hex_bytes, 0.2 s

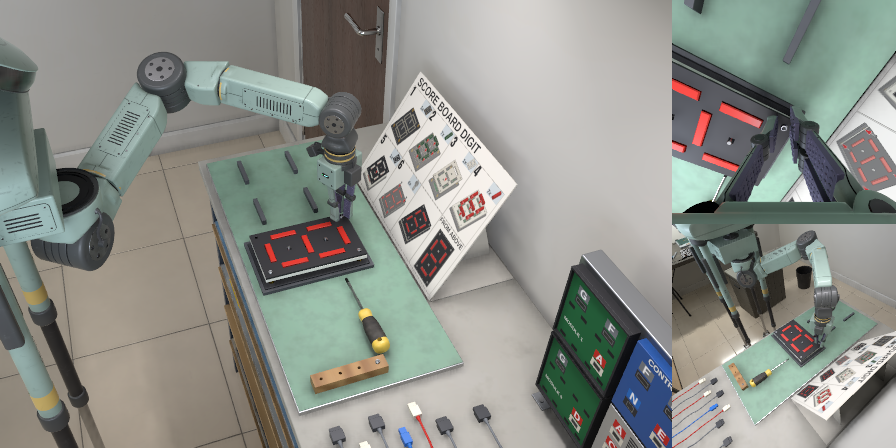R 10 1049 1199, 0 100 1, 68 0 73, 15. Base. Camera 1115, 0 67 74, 100 0 0

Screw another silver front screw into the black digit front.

8008008008017FF7CEDFC800800800
